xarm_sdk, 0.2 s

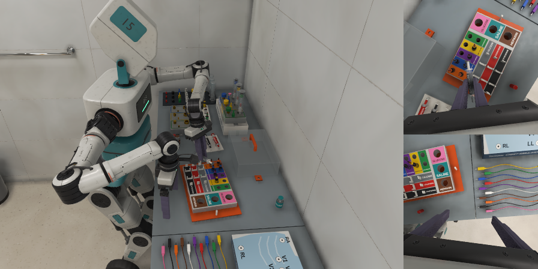R 340 -379 168, 0 0 -100, 0 -100 0, 128. L 410 -25 95, 17 -12 -98, -59 -81 0, 16. Base. Camera 534 -1110 994, -10 81 -58, 99 13 2
right.set_servo_cartesian([339.6, -379.1, 168.0, 180.0, 0.0, 0.0])
right.set_gripper_position(850)
left.set_servo_cartesian([409.8, -25.3, 95.4, -180.0, -11.9, -35.9])
left.set_gripper_position(106)
base.move(0.0, 0.0, 0.0)

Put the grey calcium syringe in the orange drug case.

right.set_servo_cartesian([339.6, -379.3, 168.0, 180.0, 0.0, 0.0])
left.set_servo_cartesian([412.5, -45.6, 90.5, -180.2, -12.1, -52.0])
left.set_gripper_position(86)
